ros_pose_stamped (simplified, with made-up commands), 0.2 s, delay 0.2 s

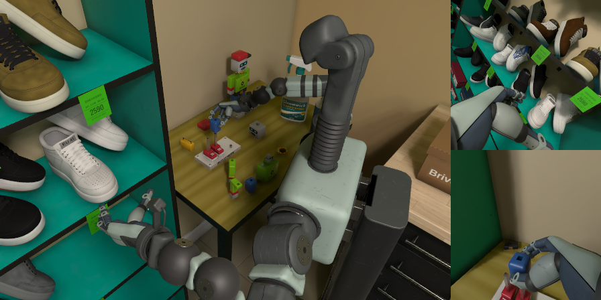R 491 -338 155, 25 73 -64, 95 -32 1, 28, tips 13 19 104, 20 59 105, 5 60 105, -8 36 46. L 375 303 437, 55 -82 -12, -77 -56 30, 81, tips 13 10 103, 18 -89 104, 3 -89 105, -11 -90 102. Base. Camera 8 647 986, 31 -68 -66, -91 -42 1
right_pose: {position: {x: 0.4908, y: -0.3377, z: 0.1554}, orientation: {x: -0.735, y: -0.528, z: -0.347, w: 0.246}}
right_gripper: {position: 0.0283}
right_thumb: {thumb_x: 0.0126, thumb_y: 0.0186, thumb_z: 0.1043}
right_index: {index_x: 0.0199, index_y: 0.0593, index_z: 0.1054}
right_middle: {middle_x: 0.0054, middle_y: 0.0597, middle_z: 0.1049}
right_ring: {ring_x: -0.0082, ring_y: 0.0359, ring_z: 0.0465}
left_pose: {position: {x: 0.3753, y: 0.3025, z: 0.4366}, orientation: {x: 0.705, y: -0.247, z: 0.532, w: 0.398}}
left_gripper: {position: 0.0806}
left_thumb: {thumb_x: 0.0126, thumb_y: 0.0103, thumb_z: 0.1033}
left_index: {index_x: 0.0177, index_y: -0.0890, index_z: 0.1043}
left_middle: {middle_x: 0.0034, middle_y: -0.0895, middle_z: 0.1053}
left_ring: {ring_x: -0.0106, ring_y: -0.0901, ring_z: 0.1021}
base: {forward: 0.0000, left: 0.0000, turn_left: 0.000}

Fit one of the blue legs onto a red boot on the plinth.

right_pose: {position: {x: 0.4908, y: -0.3383, z: 0.1514}, orientation: {x: -0.736, y: -0.528, z: -0.346, w: 0.246}}
right_gripper: {position: 0.0136}
right_thumb: {thumb_x: 0.0138, thumb_y: 0.0353, thumb_z: 0.0997}
right_index: {index_x: 0.0190, index_y: 0.0501, index_z: 0.1034}
right_middle: {middle_x: 0.0048, middle_y: 0.0513, middle_z: 0.1023}
right_ring: {ring_x: -0.0082, ring_y: 0.0354, ring_z: 0.0468}
left_pose: {position: {x: 0.3753, y: 0.3030, z: 0.4365}, orientation: {x: 0.705, y: -0.247, z: 0.533, w: 0.398}}
base: {forward: 0.0001, left: 0.0000, turn_left: 0.000}
